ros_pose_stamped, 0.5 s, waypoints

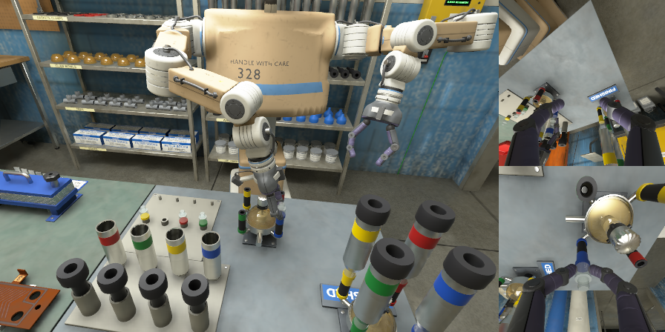R 432 12 886, 2 34 -94, -98 17 4, 16, tips 0 -15 144, 0 18 146. L 343 250 1000, 27 -22 -94, 65 76 0, 54, tips 0 36 146, 0 -35 147. Base. Camera 950 -104 1357, -84 5 -54, 4 100 3
right_pose: {position: {x: 0.4319, y: 0.0116, z: 0.8865}, orientation: {x: -0.631, y: 0.756, z: 0.124, w: 0.120}}
right_gripper: {position: 0.0161}
right_thumb: {thumb_x: 0.0000, thumb_y: -0.0151, thumb_z: 0.1442}
right_index: {index_x: 0.0000, index_y: 0.0176, index_z: 0.1461}
left_pose: {position: {x: 0.3433, y: 0.2502, z: 0.9999}, orientation: {x: 0.338, y: 0.924, z: -0.060, w: 0.166}}
left_gripper: {position: 0.0541}
left_thumb: {thumb_x: 0.0000, thumb_y: 0.0356, thumb_z: 0.1456}
left_index: {index_x: 0.0000, index_y: -0.0352, index_z: 0.1465}
base: {forward: 0.0000, left: 0.0000, turn_left: 0.000}

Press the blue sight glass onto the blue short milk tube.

right_pose: {position: {x: 0.4317, y: 0.0111, z: 0.8952}, orientation: {x: -0.633, y: 0.754, z: 0.123, w: 0.122}}
right_gripper: {position: 0.0286}
right_thumb: {thumb_x: 0.0000, thumb_y: -0.0239, thumb_z: 0.1449}
right_index: {index_x: 0.0000, index_y: 0.0260, index_z: 0.1466}
left_pose: {position: {x: 0.3428, y: 0.2505, z: 1.0002}, orientation: {x: 0.338, y: 0.924, z: -0.060, w: 0.167}}
left_gripper: {position: 0.0543}
left_thumb: {thumb_x: 0.0000, thumb_y: 0.0363, thumb_z: 0.1454}
left_index: {index_x: 0.0000, index_y: -0.0345, index_z: 0.1461}
base: {forward: 0.0002, left: -0.0002, turn_left: 0.000}
